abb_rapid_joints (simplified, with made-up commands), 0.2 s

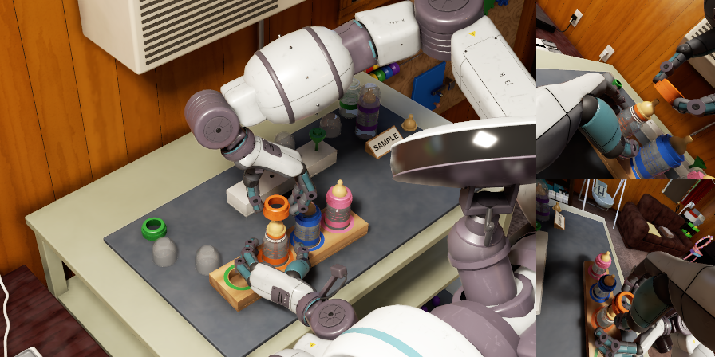R joints 137 26 -114 101 112 -108 -163, 638 -117 188, 0 -1 -100, -60 -80 1, 45, tips 21 23 154, 30 88 154, 6 89 155. L joints 57 26 -71 122 -42 -76 156, 630 -107 74, 70 -68 -22, -70 -72 1, 69, tips 21 -13 153, 29 -102 155, 6 -102 155. Torso joints 388. Base. Camera -217 691 1269, 56 -51 -66, -67 -74 1
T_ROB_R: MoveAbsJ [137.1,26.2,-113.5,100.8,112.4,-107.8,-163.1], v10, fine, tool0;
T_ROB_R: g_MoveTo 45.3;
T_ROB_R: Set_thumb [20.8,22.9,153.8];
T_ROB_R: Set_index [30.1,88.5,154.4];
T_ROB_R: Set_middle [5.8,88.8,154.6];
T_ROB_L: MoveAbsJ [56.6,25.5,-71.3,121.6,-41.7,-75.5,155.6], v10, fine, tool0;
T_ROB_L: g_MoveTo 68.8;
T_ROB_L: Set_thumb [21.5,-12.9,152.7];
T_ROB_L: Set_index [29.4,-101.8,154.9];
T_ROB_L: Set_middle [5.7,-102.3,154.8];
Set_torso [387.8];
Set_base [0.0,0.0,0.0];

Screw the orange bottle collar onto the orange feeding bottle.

T_ROB_R: MoveAbsJ [135.2,25.8,-113.8,100.1,110.8,-106.9,-162.9], v40, fine, tool0;
T_ROB_R: g_MoveTo 29.0;
T_ROB_R: Set_thumb [22.8,41.9,149.8];
T_ROB_R: Set_index [29.1,77.5,152.4];
T_ROB_R: Set_middle [5.8,81.8,152.6];
T_ROB_L: MoveAbsJ [56.6,25.5,-71.2,121.4,-41.5,-75.4,155.6], v10, fine, tool0;
T_ROB_L: g_MoveTo 60.0;
T_ROB_L: Set_thumb [21.5,-18.9,153.7];
T_ROB_L: Set_index [29.4,-97.8,154.9];
T_ROB_L: Set_middle [5.7,-97.3,154.8];
Set_base [0.0,0.1,0.0];
